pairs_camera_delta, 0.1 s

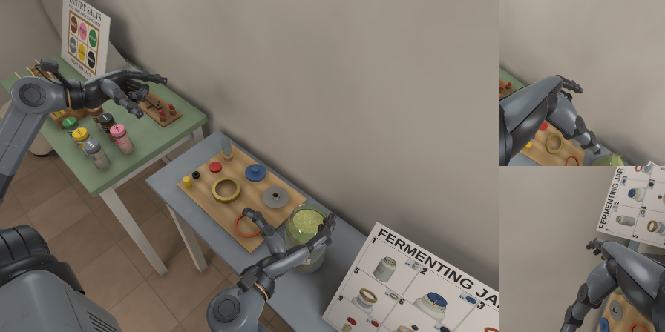R 78 88 627, 0 -86 52, 97 12 20, 96, tips 17 -37 107, 32 130 107, 6 131 107, -21 131 104. L -219 -152 707, 93 36 6, -23 69 -69, 71, tips 17 13 122, 29 -105 124, 6 -44 75, -13 -40 67. Base. Camera 1630, -6 -63 -77

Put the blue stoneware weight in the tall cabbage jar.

R: position x=+5 y=+27 z=+15 rotation rx=-6.7 ry=+8.2 rz=-0.3 thumb thumb_x=+0 thumb_y=+0 thumb_z=+1 index index_x=+0 index_y=+0 index_z=+0 middle middle_x=+0 middle_y=-1 middle_z=+0 ring ring_x=+0 ring_y=+0 ring_z=+0 | L: position x=+0 y=+0 z=+0 thumb thumb_x=+0 thumb_y=+0 thumb_z=+0 index index_x=+0 index_y=+0 index_z=+0 middle middle_x=+0 middle_y=+0 middle_z=+0 ring ring_x=+0 ring_y=+1 ring_z=+0 | base forward=+0 left=+0 turn_left=+0.0
